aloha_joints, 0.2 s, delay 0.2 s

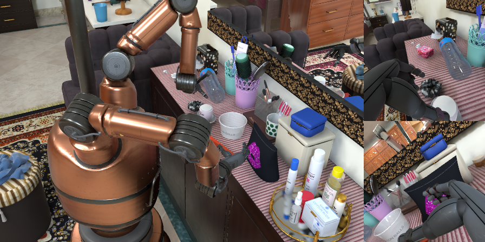R joints 12 75 5 103 -73 -64 78, 458 72 121, -20 98 -8, 98 20 1, 77, tips 13 -5 104, 17 84 105, 3 84 105, -10 84 102. L joints 9 37 -9 144 70 -68 56, 310 387 154, 51 39 -76, 61 -79 0, 49, tips 13 3 105, 13 -81 105, 5 -37 63, -8 -34 55. Torso joints 201. Camera 438 -1014 979, -12 81 -57, 99 14 -1
[0.162, 0.646, -0.148, 2.516, 1.229, -1.184, 0.984, 0.61, 0.013, 0.003, 0.105, 0.013, -0.081, 0.105, 0.005, -0.037, 0.063, -0.008, -0.034, 0.055, 0.210, 1.317, 0.086, 1.801, -1.278, -1.116, 1.355, 0.95, 0.013, -0.005, 0.104, 0.017, 0.084, 0.105, 0.003, 0.084, 0.105, -0.010, 0.084, 0.102, 0.201]

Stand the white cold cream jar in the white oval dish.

done
